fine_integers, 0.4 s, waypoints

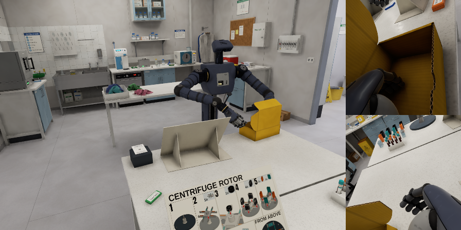R 643 -166 173, 9 83 -54, 93 -27 -26, 47, tips 15 16 124, 21 78 125, 4 78 125, -13 79 122, -28 81 109. L 565 60 17, -3 -5 -100, -64 77 -2, 83, tips 14 3 124, 21 -94 126, 3 -97 124, -13 -96 121, -28 -96 107. Base. Camera 1778 -1067 726, -89 31 -34, 34 94 -5
64308,-16566,17263,-18949,-12229,-7754,4727,1462,1561,12411,2088,7795,12516,366,7782,12547,-1277,7875,12180,-2791,8076,10932,56535,5983,1654,10528,-29073,546,8322,1427,289,12434,2094,-9403,12594,279,-9662,12437,-1286,-9622,12124,-2751,-9554,10678,0,0,0

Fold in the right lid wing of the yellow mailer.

69010,-17214,15436,-17984,-14854,-6709,5733,1459,987,12415,2091,8294,12517,364,8324,12548,-1278,8282,12180,-2799,8578,10914,56177,6076,328,10392,-28913,342,7989,1527,-11,12534,2090,-9334,12591,395,-9491,12594,-1280,-9617,12121,-2783,-9691,10610,1,0,7
